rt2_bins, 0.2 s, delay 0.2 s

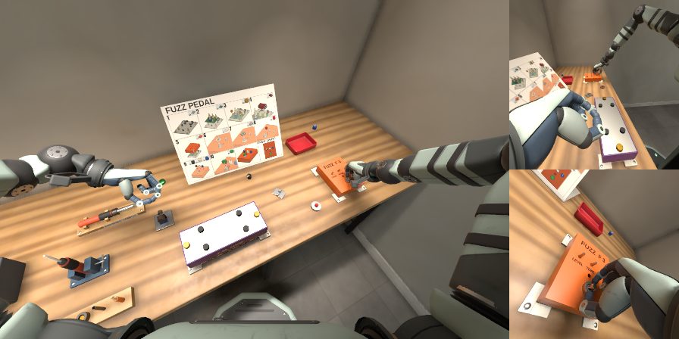R 551 -356 47, 0 0 -100, 100 9 0, 9, tips 14 24 91, 15 54 93, 5 37 60, -8 34 54. L 356 241 232, -56 -51 -66, -66 75 -1, 0, tips 14 -34 90, 16 -42 92, 5 -37 56, -8 -35 50. Base. Head 0 52. Camera 130 -1 646, 62 0 -78, 0 -100 0

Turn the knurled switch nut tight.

0 128 128 128 128 128 128 218 120 129 128 135 125 128 128 128 128 128 128 128 128 128 128 128 128 128 255 128 128 128 128 128 128 128 128 128 128 128 128 128 128 128 128 128
